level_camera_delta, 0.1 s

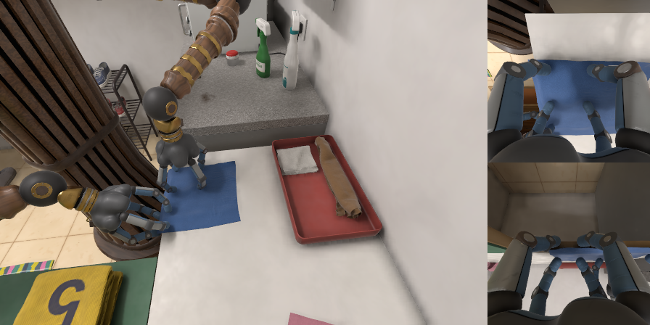R -277 594 326, 70 71 8, 43 -51 75, 51, tips 0 -36 179, 36 0 179, 0 36 179, -36 0 179. L -219 581 479, 0 100 0, 64 0 77, 100, tips 0 60 179, 60 1 179, 0 -60 179, -60 0 179. Base. Camera 1419, -4 74 68, 100 5 0

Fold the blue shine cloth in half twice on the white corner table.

R507500500500500500501t500500500i500500500m500500500r500500500 L500503501500500500501t500500501i502500500m499500500r500500500 B500500500
